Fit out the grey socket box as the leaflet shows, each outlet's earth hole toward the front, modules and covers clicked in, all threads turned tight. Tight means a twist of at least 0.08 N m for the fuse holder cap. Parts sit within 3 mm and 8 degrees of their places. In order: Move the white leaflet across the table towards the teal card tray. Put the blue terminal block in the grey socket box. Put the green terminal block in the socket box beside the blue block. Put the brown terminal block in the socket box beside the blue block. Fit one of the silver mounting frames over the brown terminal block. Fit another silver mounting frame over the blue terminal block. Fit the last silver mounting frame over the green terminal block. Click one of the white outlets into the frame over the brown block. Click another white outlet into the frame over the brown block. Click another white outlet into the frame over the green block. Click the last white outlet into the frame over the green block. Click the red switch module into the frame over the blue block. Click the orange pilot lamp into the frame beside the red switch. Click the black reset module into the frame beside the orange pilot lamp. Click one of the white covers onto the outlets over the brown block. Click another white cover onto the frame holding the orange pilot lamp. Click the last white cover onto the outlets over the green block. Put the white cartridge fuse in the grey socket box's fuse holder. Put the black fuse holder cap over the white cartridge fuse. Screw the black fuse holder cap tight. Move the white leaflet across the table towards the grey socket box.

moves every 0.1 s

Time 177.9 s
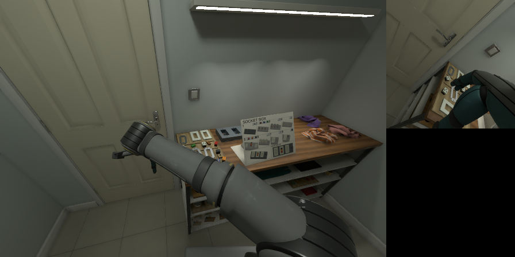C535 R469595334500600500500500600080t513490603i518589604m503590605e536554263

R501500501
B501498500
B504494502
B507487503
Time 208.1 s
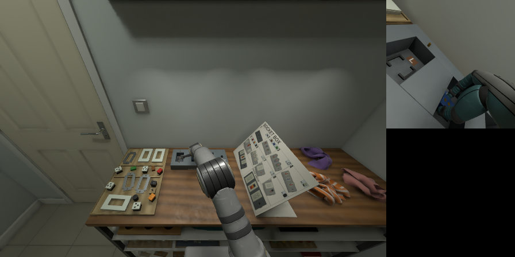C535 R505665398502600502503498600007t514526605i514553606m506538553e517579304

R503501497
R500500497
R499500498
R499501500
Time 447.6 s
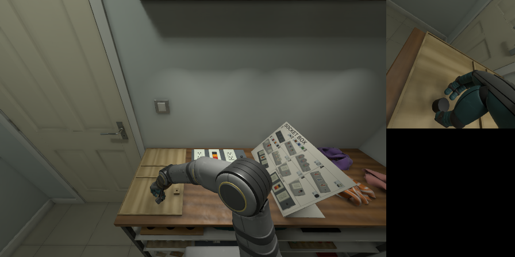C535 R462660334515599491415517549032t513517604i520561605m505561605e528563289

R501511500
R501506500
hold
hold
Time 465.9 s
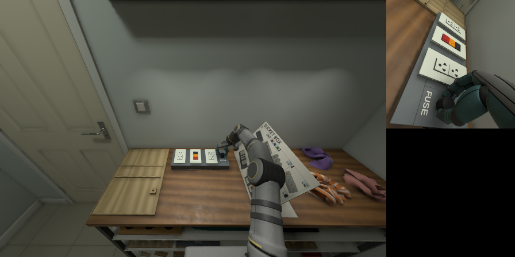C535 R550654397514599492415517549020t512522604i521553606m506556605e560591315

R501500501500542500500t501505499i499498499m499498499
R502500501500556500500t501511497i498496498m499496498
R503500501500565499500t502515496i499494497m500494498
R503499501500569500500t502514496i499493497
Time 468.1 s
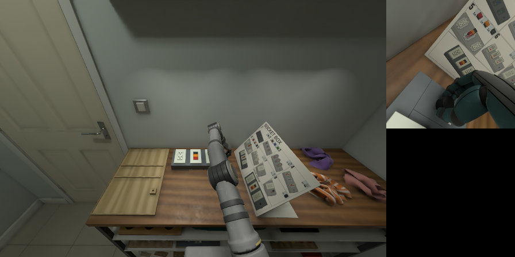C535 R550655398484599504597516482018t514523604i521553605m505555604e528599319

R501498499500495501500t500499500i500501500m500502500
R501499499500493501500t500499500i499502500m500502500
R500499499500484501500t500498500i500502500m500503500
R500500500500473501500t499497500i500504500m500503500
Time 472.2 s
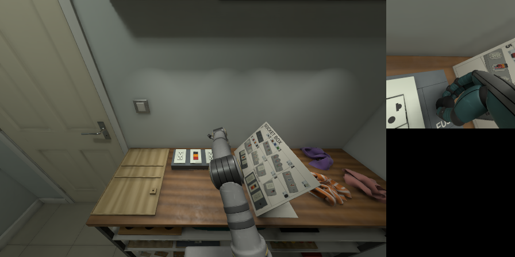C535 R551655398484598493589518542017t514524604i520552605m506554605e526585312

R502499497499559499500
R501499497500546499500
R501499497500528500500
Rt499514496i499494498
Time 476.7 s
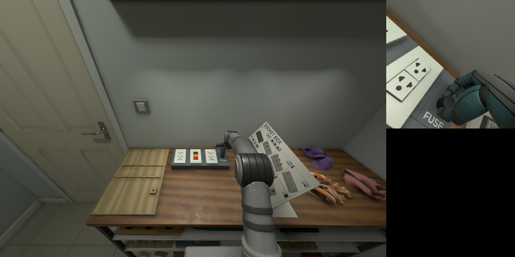C535 R550655398496598483520517596017t513525604i520554605m506556605e543575307

R503499499500570499500
R503499499500570499500
R503499498500570499500
R503499498500570499500
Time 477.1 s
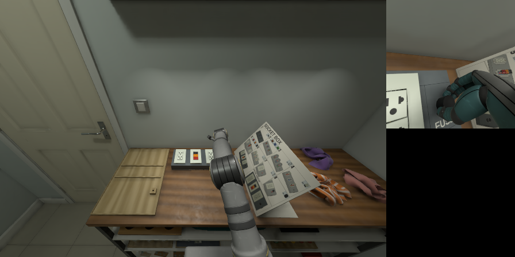C535 R550655398485598491584518551017t514524605i520554605m506555605e527582310

R503499498500568499500
R502499497500559499500
R502499497500546500500
R502499498500528500500
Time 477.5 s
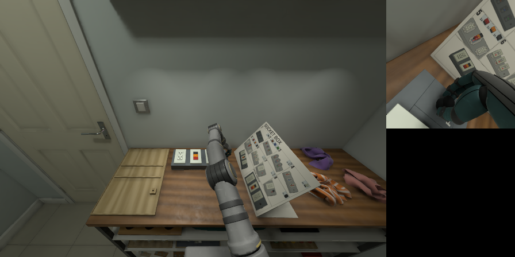C535 R550655398484599502598516489017t514524605i520553605m506555605e526596318

R502499498
Rt499515495m499492497
hold
hold
R501498498500498501500t499508498i499497499m500496499
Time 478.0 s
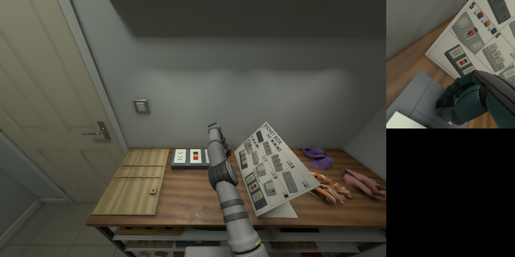C535 R550655398484599503597516482017t514524605i520553605m505554605e528600319

R501498498500496501500t500501500i500501500m501500500
R501498499500495501500t500499500m500501500
R501499499500493501500t500499500i500502500m500502500
R501499500500485501500t499499500i500502500m500503500
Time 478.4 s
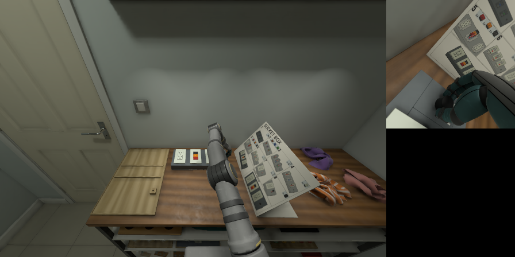C535 R550655397484599502598517488022t515521605i520555605m505556605e527598319

R501499500500474501500t499498500i500503500m500504500
R500499501500457500500t499496499i500505500m500505500
R500499502500443500500t498496499
R499500501500434500500t499498500
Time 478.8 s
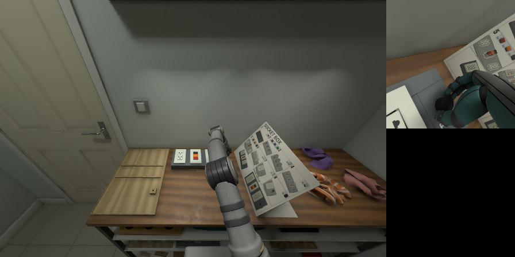C535 R551655398484599493591517537030t513517604i520560605m505561606e525588314

R499500501500431500500
R499500500500430500500
R498499501501430500500
R499498501501430501500
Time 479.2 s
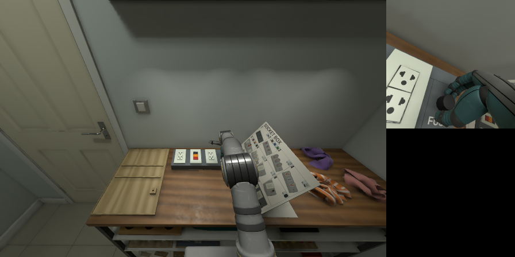C535 R550655398494598483536518592031t513517605i520561605m505561606e534577308

R499498501501431501500
R499498501500431501500
R499498500500430501500
R499498500500430502500
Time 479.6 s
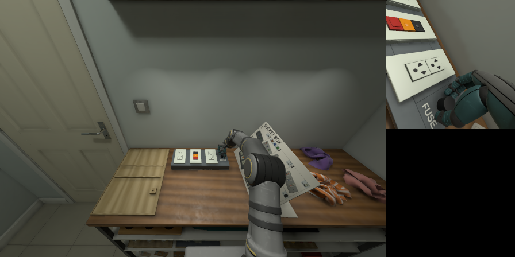C535 R550655398507598483467518593031t513517605i520561605m505561606e552578309

R500498499500432502500
R501499499500442502500
R502499499500454502500
R502500498500472502500
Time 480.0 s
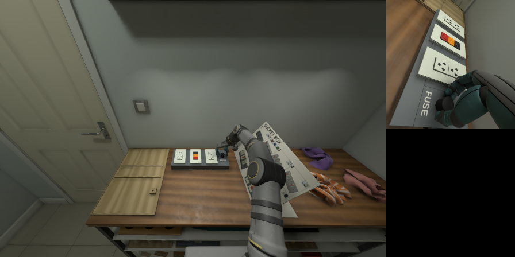C535 R550655398516598493412517544031t513517605i520561605m505561606e560590315

hold
hold
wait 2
R500500500500502500500t500507500i500496500m500494500
R500500501500503500500
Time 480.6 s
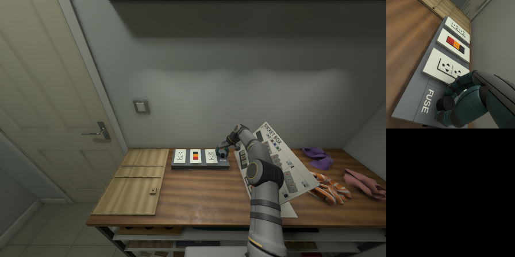C535 R550655397515599493409516539029t513518605i520560605m505560606e560593316

R500500501500505500500t500507499i500496500m500494499
R500499500500507500500t500505499i500495500m500494499
R501499500500515500500t500500499m500499499
R501499501500526500500i500495500
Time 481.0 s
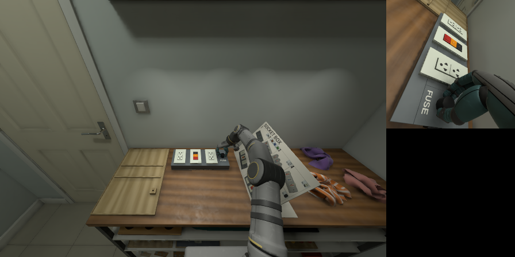C535 R550655397514599492413516546020t513523605i520554605m506556606e560591315

R501499501500543499500i500497500
R501500501500556499500t500507499m500496499
R502500501500565500500t501512497i499496498m500494498
R503500501500569500500t501514497i499495498m499492498
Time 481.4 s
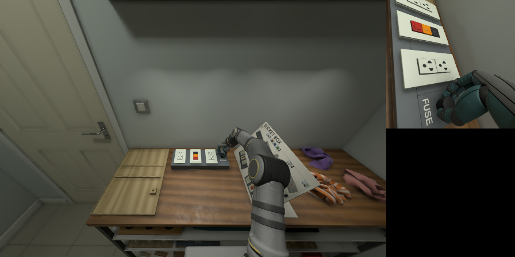C535 R550655398510598486444517581019t513523604i520553606m506556605e555580309

R503500500500570500500t502514496i499494498
R503499500500570500500t501515496i498493498m499491497
R503499499501570500500
R503499499500570499500
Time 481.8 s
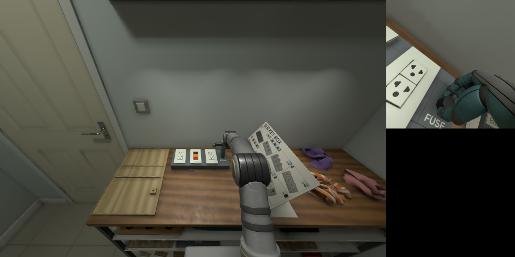C535 R550655398494598484530518594017t514525604i520553605m505556605e539576307

R504499499500570499500
R503499498499570499500
R503499498500570499500
R502499497500568499500
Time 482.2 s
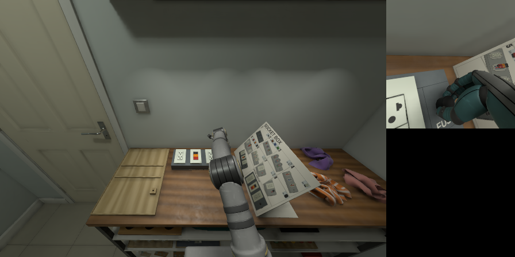C535 R550655398484598493589518542017t514524604i520553605m505555605e526585312

R502499497500559499500
R501499497499546499500
R501499497499528500500t498515495
hold
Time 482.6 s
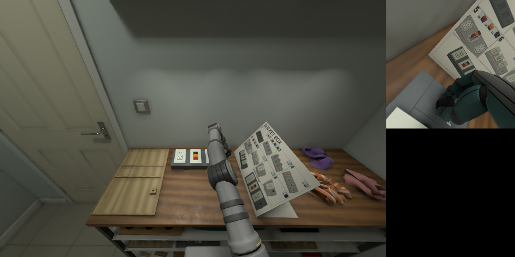C535 R550655398484599503598516485017t514524604i520553605m505555605e528599319

R501499498
hold
hold
R501499498500498501500t498512496i500495498m500495498
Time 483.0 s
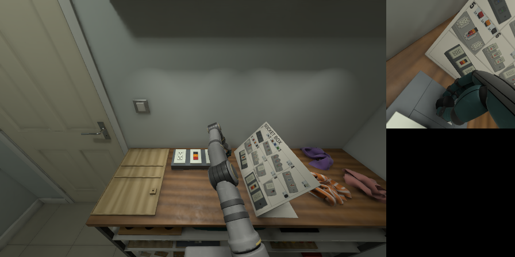C535 R550655398484599503597516482017t514524604i520553605m505554605e529600319

R501498498500496501500t499504499i500498499m500498499
R501498499500495501500t500499500i500501500m500501500
R501498499500493501500t500499500i499502500
R501499500500485501500t499499500i499502500m500502500
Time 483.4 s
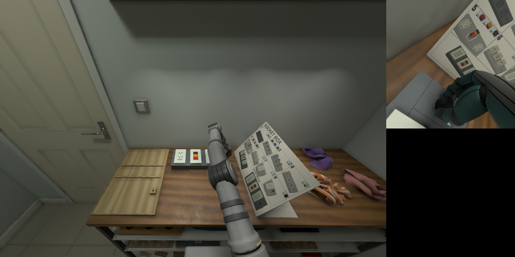C535 R551655397484599502598517487021t515521605i520555605m505555605e528598319

R500499500500473500500t499499500i500503500m500503500
R500499501500457500500t499496500i500505500m500505500
R499499501500443500500i500505500
R499500501500434500500t498497499
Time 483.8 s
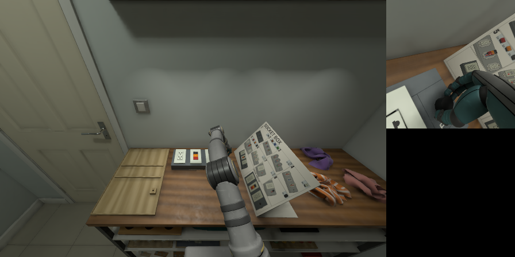C535 R551655398484599494592517537029t514518605i519560605m505560605e525588314

R499500501500431500500t499499500
R499500501500430500500t499500500
R499499501500430501500i501500500
R499499500501430501500
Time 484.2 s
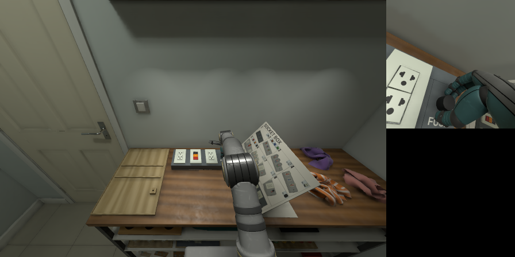C535 R550655398494598483536518592030t513517605i520561605m505561605e535577308

R499498500501430501500
R499498500501431501500
R499498500500431501500e546520509
R499498500500430502500
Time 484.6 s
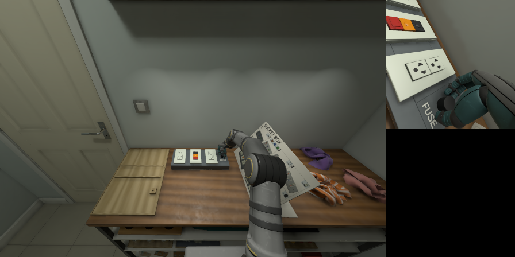C535 R550655397509598484458518589030t513517605i520561605m505561605e552578308

R500498500500432502500
R501498499500441502500
R502499499500455502500
R501500498500472501500
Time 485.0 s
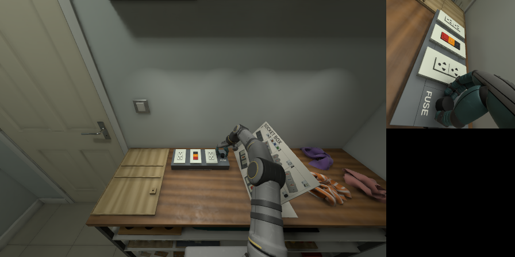C535 R550654398515599493412517545030t513517605i520561605m505561605e559590315

R501500499
hold
hold
hold
R500500500500502500500t500505500i500496500m501496500
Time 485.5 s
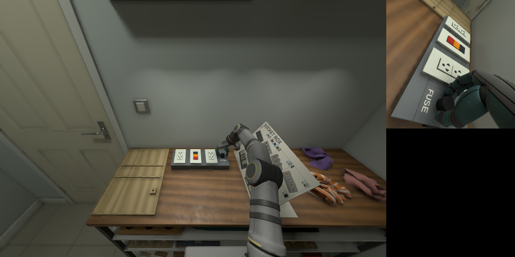C535 R550655397516599494409517538030t513517605i520561605m505561605e560593316

R500500500500504500500
R500500500500505500500t500505500i500496500m500496500
R501500500500507500500t500505500i500496500m500495500
R501500500500515500500t499500500i500496500m500495500
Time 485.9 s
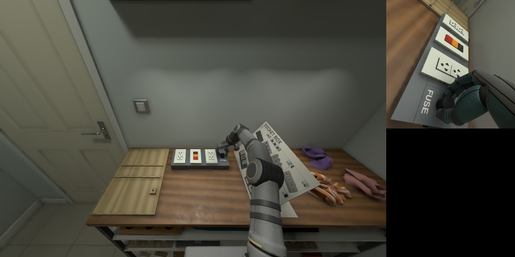C535 R550655397515599493411517543021t513522605i520556605m505557605e560592315

R501500501500526500500t500499500i500496500m500501500
R501500501500542500500t501506499i499499500m500498499
R501500501500556500500t502517495i499495498m499493497
R502499501500565500500t503522493i498493497m499490496
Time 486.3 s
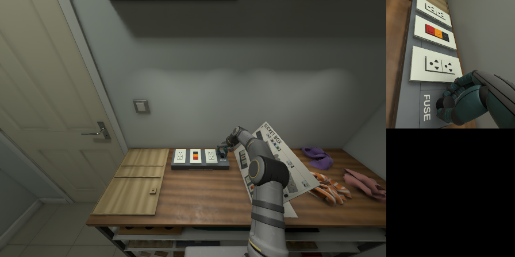C535 R550655398511598487436518575018t513524604i520554605m505555605e557583311

R502499501500569500500t502521492i498491497m499490496
R503499501501570500500t502523491i498490496m500488495
R503499500501570500500t502525490i498489496m500487495
R503499500501570500500t502524490
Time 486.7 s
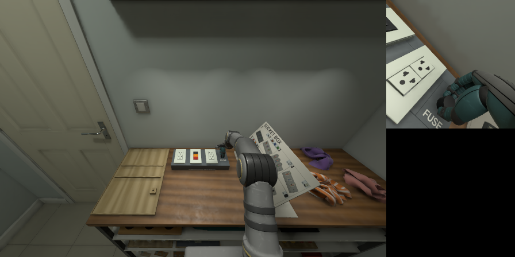C535 R550655398500598483500517598016t513525604i520554605m505555605e543575307

R503499499500570500500
R503499499500570499500
R504499499500570499500
R503498498500571499500
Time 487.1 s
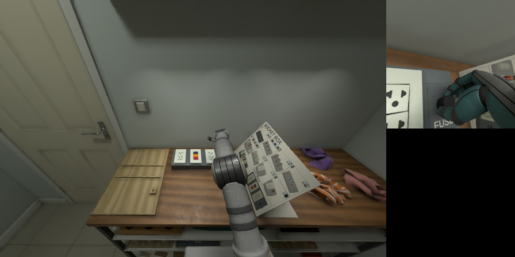C535 R550655398486599490578517560016t514525604i519554605m505555605e527582310

R503498498500569500500
R503499497500559500500
R503499497500546500500
R502499497500528500500
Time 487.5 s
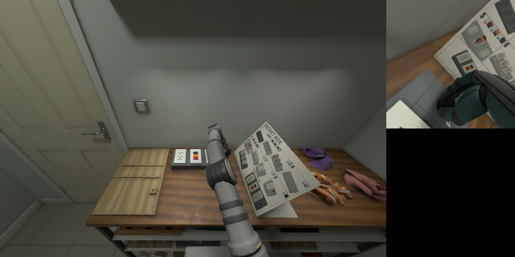C535 R550655398484599501599516499016t511525604i519553604m506555605e526596317

hold
hold
hold
hold
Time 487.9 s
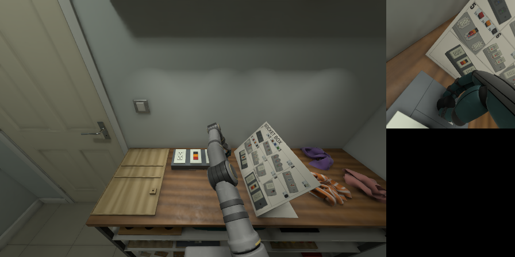C535 R550655398485599504597516482016t510525604i519553604m506555605e528600319

R502498497501507501500
R502498496503514501500
R502498496504519500500t506524490i499490497m499486494
R501499496504520500500
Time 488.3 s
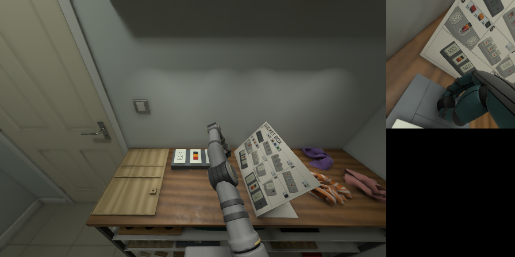C535 R550655398486599509594516469016t509525604i520552604m506555605e529601320

R501498496503515500500
R501499497
Rt509525490i498493497m498485493
hold
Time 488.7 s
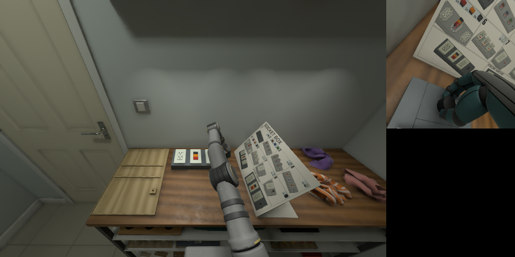C535 R550655397489599513590516460016t508525604i521551604m506556605e530604321

hold
R501498498t505513496i499496499m500492497
R501497498t499500500i500499500m501500500
Rt500499500i500501500m501501500
R501496499t500499500m501502500
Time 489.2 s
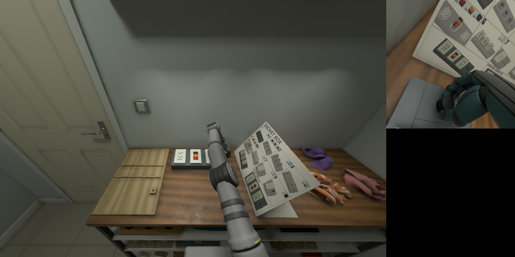C535 R550655397488599512590516460019t508523604i521553605m506556605e530603321

R501495499t500499500i499502500m500502500
R501492498t500498500i499502500m500503500
R501485496t502492500i500509500m500508500
R501478494t504490500i499511500m500507500
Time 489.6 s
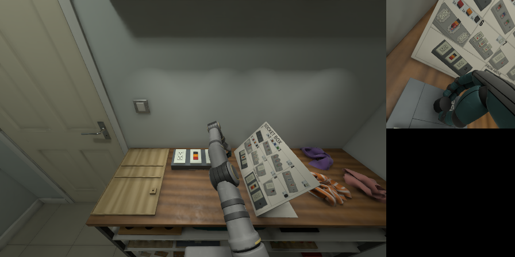C535 R551653397488598512590517460026t508519604i521557605m506560605e530602321

R502470490499497500500t504493500i499508500
R504466485498494500500t503498500m499501500
R508463479496488499500
R511462474495483498500
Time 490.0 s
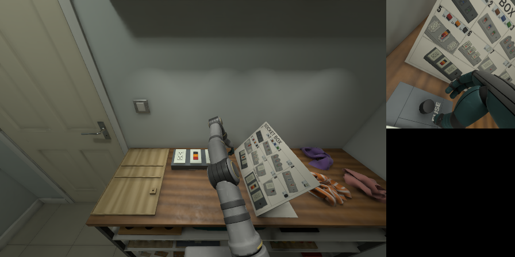C535 R551644393487599511592516463039t512513604i520565605m506565605e527592316

R515461471494482497500
R517460469495483497500
R521458469497485497500
R525457468499487498500
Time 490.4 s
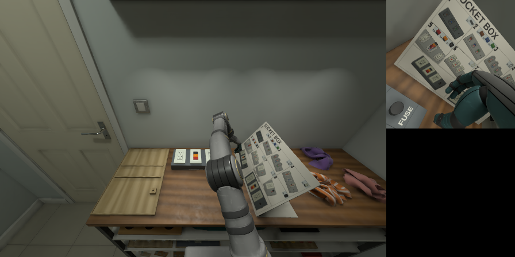C535 R557629382489599502598511484038t513514604i520565605m505565605e524577305

R529456467499488498500e505464463
R533457466499490498500e509468464
R537458468499491498500e513474467
R540460471499493498500
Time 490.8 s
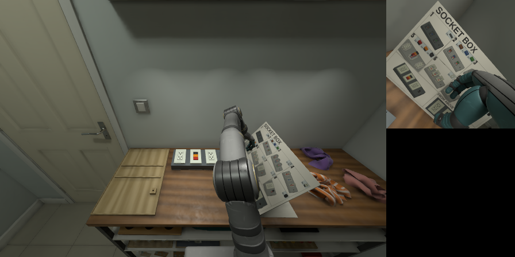C535 R567614371491600501600509497038t513514604i520565605m505565605e527565293

R544463476500495499500
R547465480
R552468483
R556470484
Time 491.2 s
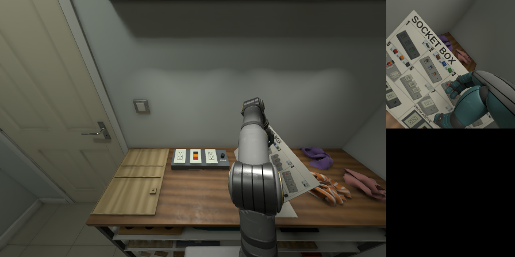C535 R583602364492600501600508501038t513514604i520565605m505565605e533561287

R558476484
R559483486
R556493490500501500500
R552501495500501501500
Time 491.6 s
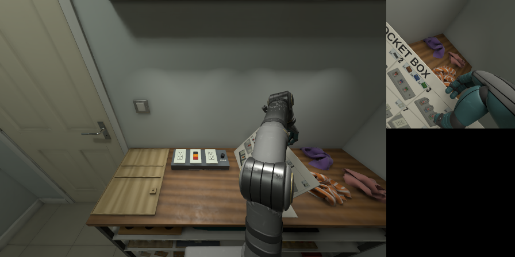C535 R602595359491600500600509501038t513514604i520565605m505565605e540562290

R544507499500502502500
R536510501500502503500
R526509502500502502500
R517507501
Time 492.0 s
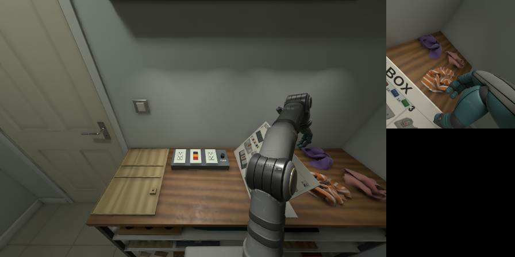C535 R615598358488599500599512499038t513514604i520565605m505565605e547566296

R509504501500501500500
hold
hold
hold
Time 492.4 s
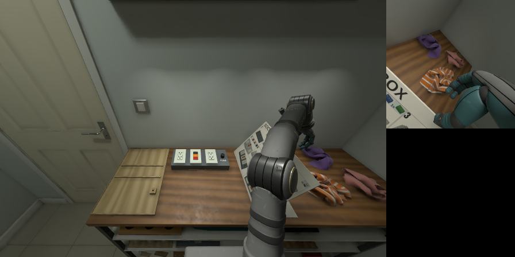C535 R618599359488599500599512498038t513514604i520565605m505565605e548567298

R500500502500500501500
R499500503
R498502505500500503500
R497504507500500504500
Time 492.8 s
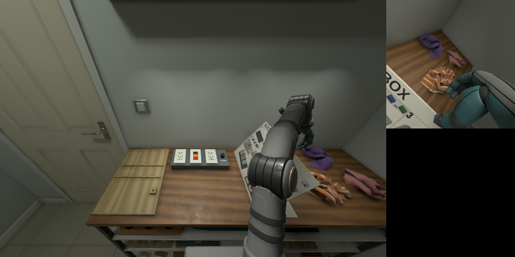C535 R617599360486599500599514498038t513514604i520565605m505565605e549568298

R496507510500500507500
R495509513500500508500
R493512514501499510500
R493514513501499510500
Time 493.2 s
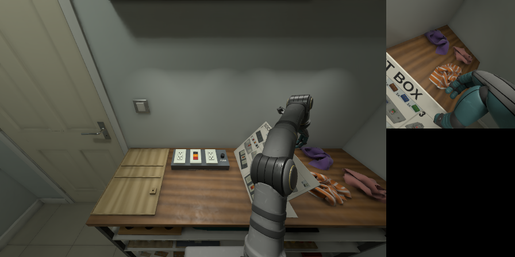C535 R615602364477597500597523498038t513514604i520565605m505565605e552571302

R492515511501500511500
R493514509500500510500
R494513507500500508500
R495511506500500507500
